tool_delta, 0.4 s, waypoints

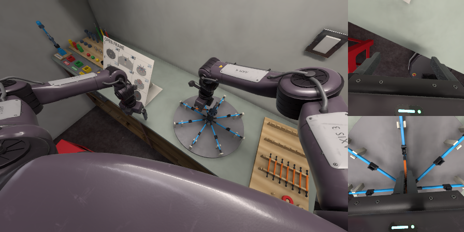R 153 624 411, 0 100 -1, 59 0 81, 4. L -219 654 386, 0 100 0, 96 0 -26, 110. Base. Camera 1482, 0 86 50, 100 0 0

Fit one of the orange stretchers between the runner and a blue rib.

R500500502500500500516 L500500500500500500500
